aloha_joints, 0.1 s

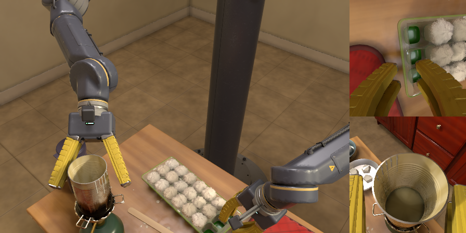R joints 53 21 -77 84 34 -44 54, 736 27 222, 67 48 -58, 58 -81 0, 110. L joints 29 41 -51 81 94 -74 29, 533 269 36, 3 -43 -90, -23 -88 41, 24. Camera 1011 404 781, -64 -41 -65, -55 84 1
[0.506, 0.716, -0.897, 1.413, 1.634, -1.293, 0.503, 0.22, 0.930, 0.369, -1.338, 1.463, 0.596, -0.766, 0.936, 1.00]

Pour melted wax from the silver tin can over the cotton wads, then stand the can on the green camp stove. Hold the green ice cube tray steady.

[0.518, 0.757, -0.896, 1.467, 1.662, -1.318, 0.537, 0.59, 0.925, 0.414, -1.322, 1.559, 0.611, -0.827, 0.964, 1.00]
